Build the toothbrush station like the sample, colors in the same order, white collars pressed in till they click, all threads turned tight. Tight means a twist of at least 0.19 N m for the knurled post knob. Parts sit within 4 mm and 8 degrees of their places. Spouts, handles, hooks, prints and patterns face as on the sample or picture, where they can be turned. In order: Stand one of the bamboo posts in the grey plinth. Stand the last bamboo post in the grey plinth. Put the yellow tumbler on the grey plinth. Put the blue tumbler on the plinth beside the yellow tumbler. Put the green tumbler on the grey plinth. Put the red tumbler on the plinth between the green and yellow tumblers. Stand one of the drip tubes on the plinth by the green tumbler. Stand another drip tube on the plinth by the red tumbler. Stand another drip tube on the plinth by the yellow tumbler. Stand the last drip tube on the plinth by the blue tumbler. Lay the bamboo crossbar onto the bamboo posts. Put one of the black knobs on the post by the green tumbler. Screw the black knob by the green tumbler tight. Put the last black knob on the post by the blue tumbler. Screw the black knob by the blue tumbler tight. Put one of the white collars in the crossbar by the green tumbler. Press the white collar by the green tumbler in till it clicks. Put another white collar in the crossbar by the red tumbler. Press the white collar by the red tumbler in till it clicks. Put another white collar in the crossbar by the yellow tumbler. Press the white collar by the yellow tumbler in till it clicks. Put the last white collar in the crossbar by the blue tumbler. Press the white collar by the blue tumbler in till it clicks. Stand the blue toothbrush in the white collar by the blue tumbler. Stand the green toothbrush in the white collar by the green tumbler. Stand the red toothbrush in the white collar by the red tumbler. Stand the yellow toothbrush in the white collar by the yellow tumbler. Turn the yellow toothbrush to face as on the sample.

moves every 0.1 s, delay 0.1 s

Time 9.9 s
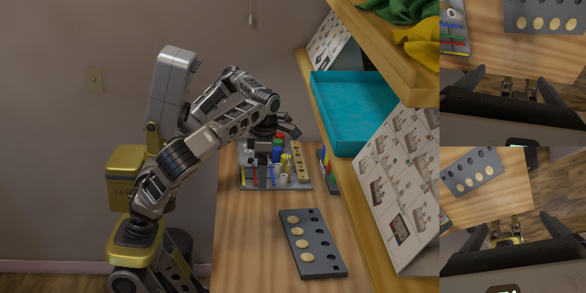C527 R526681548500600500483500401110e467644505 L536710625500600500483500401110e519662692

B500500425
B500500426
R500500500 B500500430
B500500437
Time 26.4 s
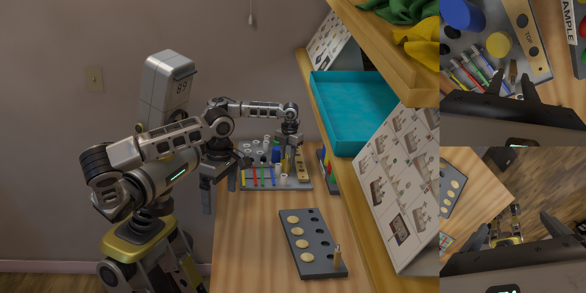C527 R499681521500600500448500415110e431644503 L569758711500600500574500433037e498701718

L500508500
L500503500
hold
hold
L501498499500499500494
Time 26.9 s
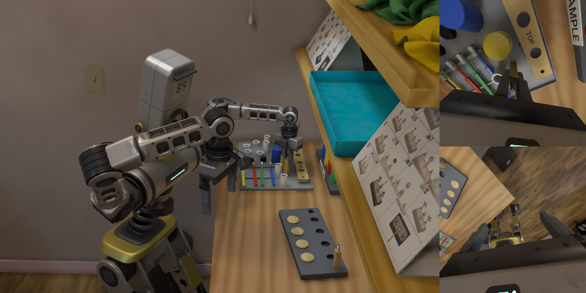C527 R499681521500600500448500415110e431644503 L569760711500600500574500433015e498702718

L501494497500499500504
L503488491500497500500
L506484483500494500500
L510482471500490500500
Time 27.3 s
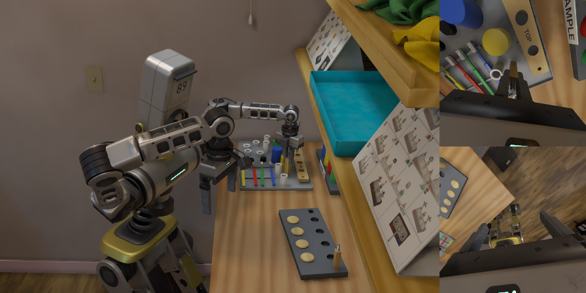C527 R499681521500600500448500415110e431644503 L571756707500600500577500436015e499702718

L513484461500487500500
L516486452500485500500
L517487448500483500500
L515490445500482500500
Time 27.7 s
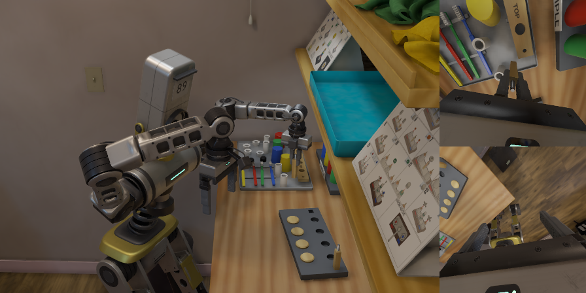C527 R499681521500600500448500415110e431644503 L576749688500600500589500454015e509701715

L513493444500481500500
L512494443500481500500
L511495443500481500500
L510497443500481500500
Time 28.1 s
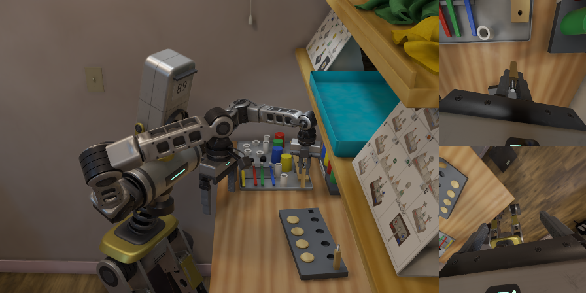C527 R499681521500600500448500415110e431644503 L580747663500600501598500480015e524700707

L509499445500481500500
Re500499500 L508505451499483499500e529496477
L507510460499487499500
L505514475499491500500
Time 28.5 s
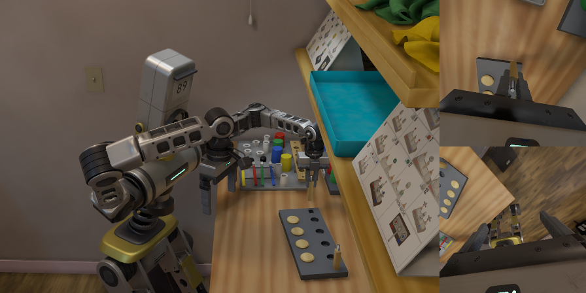C527 R499681521500600500448500415110e431644503 L583748642500600500600500504015e536699697

L502515487500495500500
L501510496
hold
L500501500
